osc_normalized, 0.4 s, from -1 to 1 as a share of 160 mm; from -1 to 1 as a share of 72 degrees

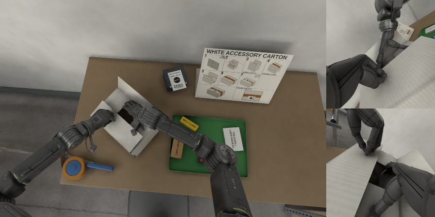R 498 101 184, -11 13 -98, 78 63 0, 81, tips 11 -31 89, 18 111 90, 3 112 91, -11 111 88, -26 105 70. L 483 189 222, 25 -23 -94, -71 62 -34, 0, tips 11 -37 102, 19 -40 105, 3 -40 105, -11 -43 103, -24 -44 92. Base. Camera 247 -39 1066, 32 0 -95, 0 -100 0

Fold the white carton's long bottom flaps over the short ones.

[0.000, 0.000, 0.000, 0.000, 0.000, 0.000, -1.00, 0.007, -0.001, 0.000, 0.000, 0.000, 0.000, 0.004, -0.007, 0.000, 0.000, 0.000, 0.000, 0.000, 0.000, 0.000, 0.005, 0.004, -0.042, -0.022, -0.029, 0.000, 1.00, 0.003, -0.041, -0.019, -0.005, 0.026, -0.009, -0.002, 0.013, -0.007, 0.000, 0.000, 0.000, 0.000, 0.000, 0.000, 0.000, 0.000, 0.000]
